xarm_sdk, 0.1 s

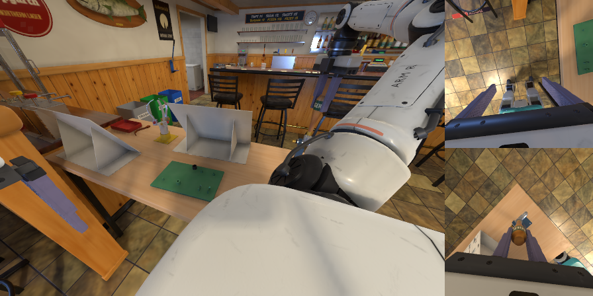R -3 -736 1205, 0 0 -100, -64 77 0, 35. L 372 -31 1157, 0 0 -100, 0 -100 0, 128. Base. Head -66 34. Camera 107 -80 1393, 34 -75 -57, -91 -41 0
right.set_servo_cartesian([-3.1, -735.7, 1205.1, 179.9, 0.1, -140.2])
right.set_gripper_position(231)
left.set_servo_cartesian([371.8, -31.1, 1156.5, 179.9, 0.0, 0.1])
left.set_gripper_position(850)
base.move(0.0, 0.0, 0.0)
head.move(-65.9, 34.5)

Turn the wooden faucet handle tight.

right.set_servo_cartesian([-4.1, -738.3, 1205.1, 179.9, 0.1, -168.2])
right.set_gripper_position(192)
left.set_servo_cartesian([371.5, -31.9, 1156.9, 180.0, 0.0, 0.1])
base.move(0.1, 0.0, 0.0)
head.move(-65.8, 34.4)
